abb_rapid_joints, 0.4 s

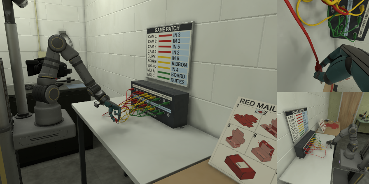R joints -37 12 -43 143 -103 34 91, 380 -167 63, -18 -66 -73, 97 -26 -1, 3, tips 12 28 104, 13 50 106, 5 37 55. Torso joints 535. Base. Camera -21 -1065 459, 50 83 -24, 86 -51 1
MoveAbsJ [-36.5,12.3,-42.9,142.9,-103.3,33.6,91.3], vmax, fine, tool0;
g_MoveTo 2.6;
Set_thumb [12.3,28.2,104.3];
Set_index [13.3,50.0,105.8];
Set_middle [5.1,36.9,54.8];
Set_torso [534.5];
Set_base [0.0,0.0,0.0];

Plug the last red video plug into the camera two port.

MoveAbsJ [-42.5,-4.5,-39.5,142.5,-101.8,38.0,63.4], vmax, fine, tool0;
g_MoveTo 0.0;
Set_thumb [14.4,40.8,100.5];
Set_index [15.3,37.0,101.2];
Set_middle [5.2,37.9,52.4];
Set_base [0.1,-0.1,0.0];
